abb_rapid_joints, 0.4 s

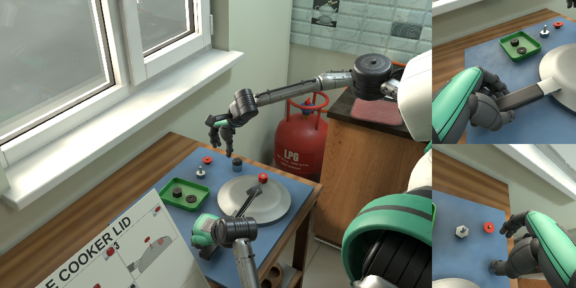R joints 106 23 -107 74 64 -68 78, 663 -102 101, -1 -1 -100, 95 -31 -1, 51, tips 15 14 124, 23 79 125, 7 80 125, -10 41 66, -21 39 59. L joints 14 40 -17 128 30 -70 53, 476 145 45, 9 -40 -91, -99 -12 -4, 26, tips 15 -25 124, 21 -66 125, 4 -66 125, -12 -65 122, -28 -64 109. Torso joints 230. Base. Camera -2 690 819, 54 -62 -56, -76 -64 -3
T_ROB_R: MoveAbsJ [105.7,22.7,-106.7,74.0,64.3,-68.3,77.9], vmax, fine, tool0;
T_ROB_R: g_MoveTo 50.6;
T_ROB_R: Set_thumb [15.0,14.2,124.3];
T_ROB_R: Set_index [23.2,79.4,125.3];
T_ROB_R: Set_middle [6.5,80.2,125.2];
T_ROB_R: Set_ring [-10.2,40.5,66.3];
T_ROB_R: Set_little [-21.2,39.0,59.2];
T_ROB_L: MoveAbsJ [13.5,39.7,-16.9,128.4,30.3,-70.5,52.9], vmax, fine, tool0;
T_ROB_L: g_MoveTo 26.2;
T_ROB_L: Set_thumb [15.0,-24.5,124.5];
T_ROB_L: Set_index [21.0,-65.7,125.5];
T_ROB_L: Set_middle [4.2,-65.7,125.3];
T_ROB_L: Set_ring [-12.1,-65.3,121.8];
T_ROB_L: Set_little [-27.9,-64.4,108.9];
Set_torso [229.6];
Set_base [0.0,0.0,0.0];

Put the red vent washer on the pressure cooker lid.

T_ROB_R: MoveAbsJ [99.7,16.2,-104.0,53.7,70.2,-55.1,53.4], vmax, fine, tool0;
T_ROB_R: g_MoveTo 46.8;
T_ROB_R: Set_thumb [14.5,15.1,123.9];
T_ROB_R: Set_index [23.2,78.4,125.3];
T_ROB_R: Set_middle [6.4,78.7,124.7];
T_ROB_R: Set_ring [-10.3,40.6,65.6];
T_ROB_R: Set_little [-20.7,39.0,59.4];
T_ROB_L: MoveAbsJ [13.5,39.4,-17.0,128.4,29.7,-70.6,53.4], vmax, fine, tool0;
T_ROB_L: g_MoveTo 11.1;
T_ROB_L: Set_thumb [20.5,-56.5,113.4];
T_ROB_L: Set_index [20.3,-49.2,119.6];
T_ROB_L: Set_middle [4.7,-56.9,122.1];
T_ROB_L: Set_ring [-12.5,-60.5,120.0];
T_ROB_L: Set_little [-28.5,-62.0,108.7];
Set_base [0.0,-0.1,0.0];
